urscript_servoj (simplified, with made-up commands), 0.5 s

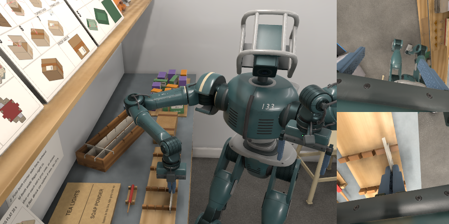R joints 81 52 -93 120 -100 84 -141, 383 -191 51, 1 0 -100, -50 87 -1, 3. L joints -14 134 41 114 137 -89 45, 340 241 342, 0 0 -100, 0 -100 0, 110. Torso joints 332. Base. Camera 1158 356 943, -71 -50 -49, -57 82 -3
right: servoj([1.4144, 0.9047, -1.6253, 2.0914, -1.7517, 1.4653, -2.4613])
right: rq_move(249)
left: servoj([-0.2400, 2.3370, 0.7131, 1.9885, 2.3866, -1.5514, 0.7864])
left: rq_move(0)
set_torso([0.332])
set_base([0.000, 0.000, 0.0000])

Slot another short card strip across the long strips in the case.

right: servoj([1.4449, 0.9106, -1.6002, 2.1043, -1.7111, 1.4987, -2.4599])
right: rq_move(255)
